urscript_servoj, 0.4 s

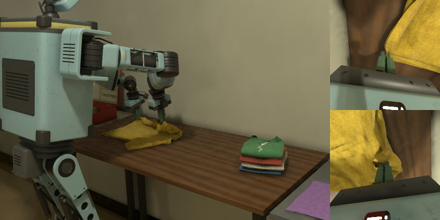R joints 87 19 -106 76 74 -63 -17, 531 -104 860, 17 0 -98, 97 -16 17, 2. L joints 76 15 -90 53 -113 62 -46, 594 139 819, 21 -1 -98, -98 0 -21, 3. Torso joints 513. Base. Camera -857 -1380 1408, 72 65 -26, 66 -75 -5
servoj([1.5206, 0.3339, -1.8526, 1.3223, 1.2963, -1.1024, -0.3020]) # right
rq_move(249) # right
servoj([1.3180, 0.2554, -1.5777, 0.9227, -1.9741, 1.0870, -0.7993]) # left
rq_move(249) # left
set_torso([0.513])
set_base([0.000, 0.000, 0.0000])

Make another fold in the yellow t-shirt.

servoj([1.5204, 0.3411, -1.8586, 1.3555, 1.2613, -1.0965, -0.2365]) # right
rq_move(255) # right
servoj([1.3209, 0.2853, -1.5903, 0.9929, -2.0087, 1.0795, -0.7455]) # left
rq_move(255) # left
set_base([0.000, 0.000, -0.0001])
